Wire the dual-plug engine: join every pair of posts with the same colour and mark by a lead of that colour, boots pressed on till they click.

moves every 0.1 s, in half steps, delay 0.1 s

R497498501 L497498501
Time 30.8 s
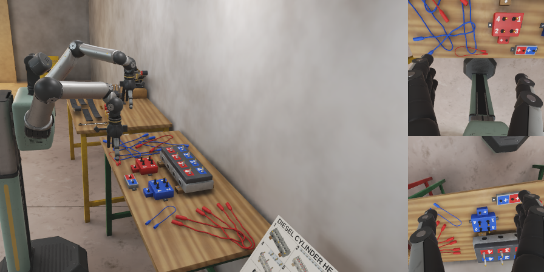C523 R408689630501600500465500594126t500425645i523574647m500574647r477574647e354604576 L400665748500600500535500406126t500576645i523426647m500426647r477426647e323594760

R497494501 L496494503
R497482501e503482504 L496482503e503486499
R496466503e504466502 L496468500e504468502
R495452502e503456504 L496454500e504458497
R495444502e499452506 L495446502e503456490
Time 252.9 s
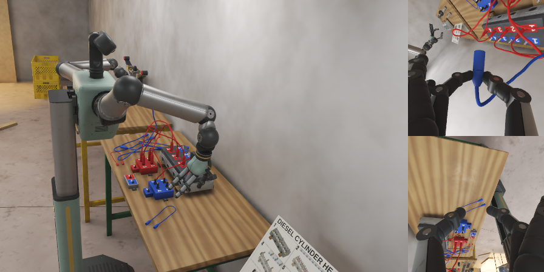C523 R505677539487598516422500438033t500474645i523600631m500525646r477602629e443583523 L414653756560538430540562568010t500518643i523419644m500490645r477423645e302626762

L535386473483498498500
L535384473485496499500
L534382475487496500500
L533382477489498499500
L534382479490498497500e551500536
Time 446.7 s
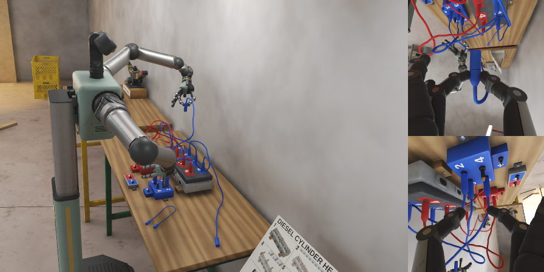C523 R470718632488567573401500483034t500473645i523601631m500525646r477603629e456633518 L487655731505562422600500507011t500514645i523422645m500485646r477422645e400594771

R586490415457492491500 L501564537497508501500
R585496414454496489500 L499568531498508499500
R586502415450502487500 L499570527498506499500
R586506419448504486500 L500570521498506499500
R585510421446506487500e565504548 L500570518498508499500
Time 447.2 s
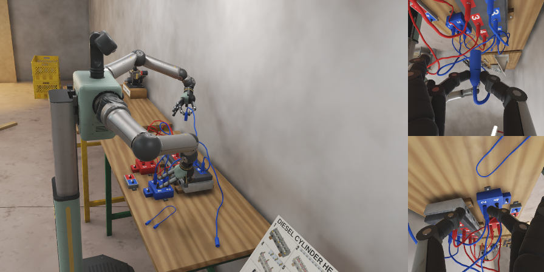C523 R493717608490590542403500478034t500473645i523601631m500525646r477603629e460630520 L488674741500560420600500500011t500514645i523422645m500485646r477422645e409603770

R588516420443508488500e571502558 L500572516497508501500
R588520420443508488500e573500566 L500574513497506501500
R584528423445506489500e574488574 L499574511496504498500
R582536423445508489500e576480586 L496572507496504498500
R579546424445508489500e580478601 L495574504498504499500
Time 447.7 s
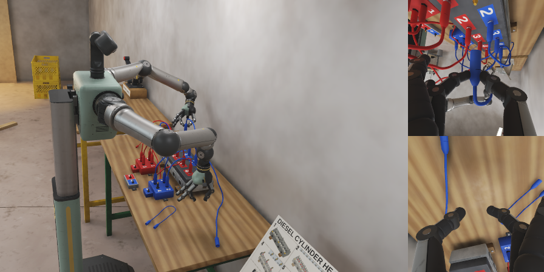C523 R517722585500600495401499484034t500473645i523601631m500525646r477603629e476630534 L489694745494558419600500493011t500514645i523422645m500485646r477422645e418617767

R575558427447506490500e575490615 L497570501498504499500
R569574435451506490500e562520617 L498554499
R555584448460506490500 L497534496
R531576467474502493500 L496516495t500479490
R514556482485500494500 L495504497t500475487m500535480
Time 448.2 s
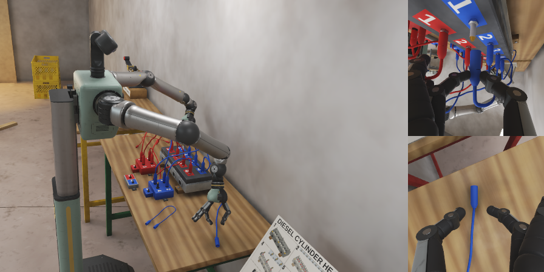C523 R536740567505588452400501491034t500473645i523601631m500525646r477603629e492632560 L489710746492556418600500490011t500514645i523422645m500485646r477420644e423630763

R503528495 Li500501500r500504502
R498508499 Lt500479490m500530485
Lt500477488m500532482
Lt500473485m500538477
Lt500470482i500499500m500543471r500503501
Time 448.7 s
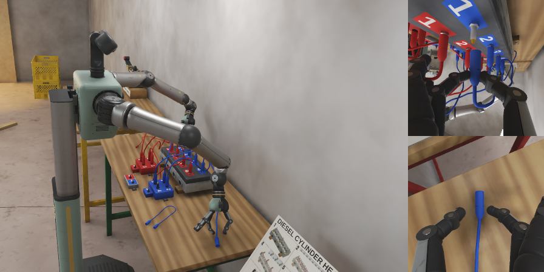C523 R538747564507584446400503491034t500473645i523601631m500525646r477603629e494637566 L489711746492556418600500490011t500514645i523423645m500485646r477420644e423631763

Lt500466478m500547465
Lt500471482i500502501m500542472r500505502
Lt500476487i500504502m500535480r500506503
Lt500480491i500503501m500530485r500505502
L492502498t500480490i500501500r500503501
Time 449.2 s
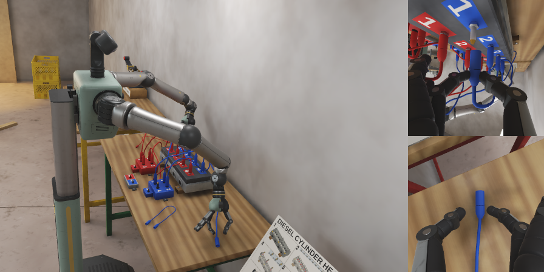C523 R538747564507584446400503491034t500473645i523601631m500525646r477603629e494637567 L489711746492556418600500490011t500513644i523424646m500485646r477421644e423631762

L486508497497498496500i500498499m500530484r500502501
L485512499
L491514500
L496516500499500497500t500476487m500536479r500502501
L496518498t500472484i500499500m500541474
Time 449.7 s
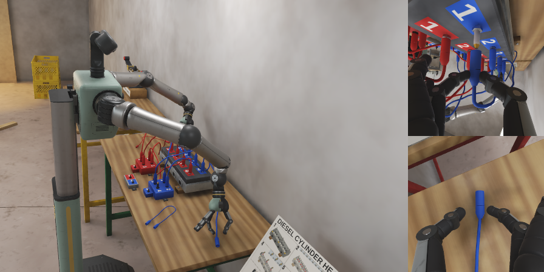C523 R538747564507584446400503491034t500473645i523601631m500525646r477603629e494637567 L487713746493555417600499491011t500513644i523424646m500485646r477420644e421632764

L498512499t500468480m500545467
L497506496t500465476m500549461
Lt500462473m500552455
Lt500461471m500554452
hold
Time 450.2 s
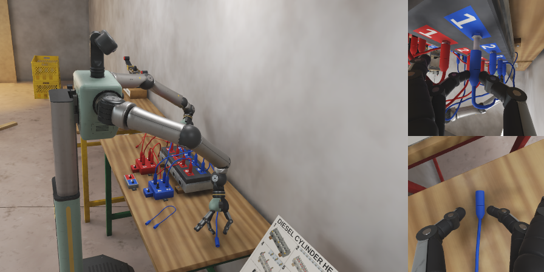C523 R538747564507584446400503491034t500473645i523601631m500525646r477603629e494637567 L487716746493555417599498490010t500512644i523423645m500485646r477419643e422634763

L497504501
L498512499
L496518498
L496522498
L496526498
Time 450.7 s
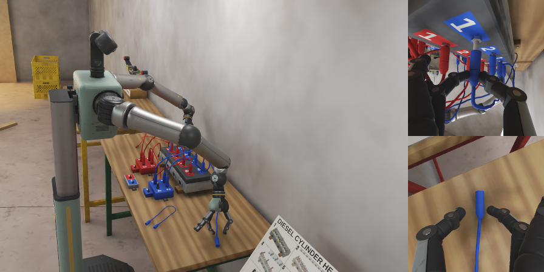C523 R538747564507584446400503491034t500473645i523601631m500525646r477603629e494637567 L487718746493555417599498490010t500512643i523423645m500484646r477419643e422636762

L496528498
L496530498
L496536498
L496534498
R499498502
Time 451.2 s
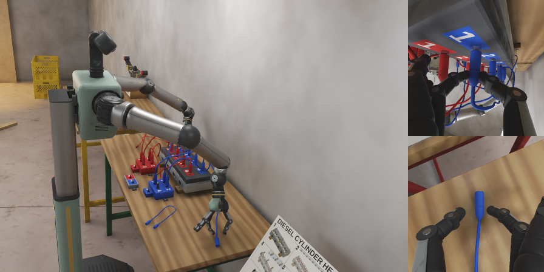C523 R538747564507584446400503491034t500473645i523601631m500525646r477603629e494638567 L487722746493555417599498490010t500511643i523423645m500484646r477419644e424642760

L495522497
L494520499
L494518499
hold
hold
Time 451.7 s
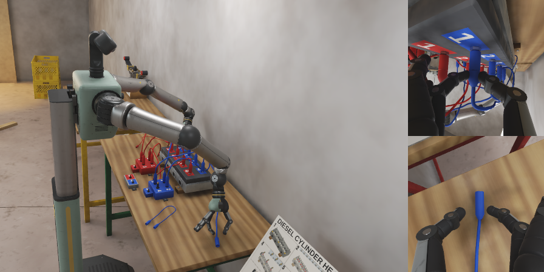C523 R538748564507584446400503491034t500473645i523601631m500525646r477603629e494638567 L487722746492555417599499490010t500511643i523423645m500484646r477419644e424642759

R492502498503508499500
R487510495507514499500
R489524494
R494536499502502501500
R498534504
